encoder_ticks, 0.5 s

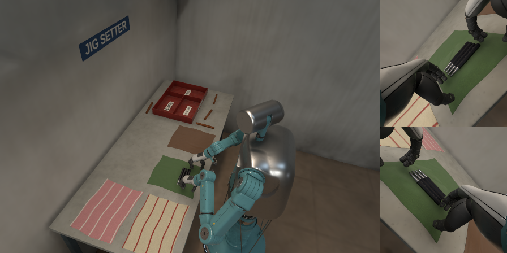R joints 27 25 -57 130 1 -96 54, 378 -74 34, 0 0 -100, 99 14 0, 39, tips 15 20 124, 21 74 125, 4 74 125. L joints 28 30 -56 133 3 -95 56, 376 98 39, 0 1 -100, -99 13 0, 40, tips 15 -19 124, 21 -75 126, 4 -74 126. Torso joints 295. Base. Camera 168 943 1292, 20 -73 -66, -95 -31 6
2357,2333,1399,3527,2057,960,2665,39,15,20,124,21,74,125,4,74,125,2363,2392,1406,3562,2087,967,2681,40,15,-19,124,21,-75,126,4,-74,126,295,0,0,2048

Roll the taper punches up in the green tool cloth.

2339,2347,1391,3520,2044,990,2668,40,15,20,124,21,73,125,4,74,125,2352,2394,1384,3537,2064,999,2696,40,15,-19,124,21,-74,125,4,-75,125,295,0,0,2048
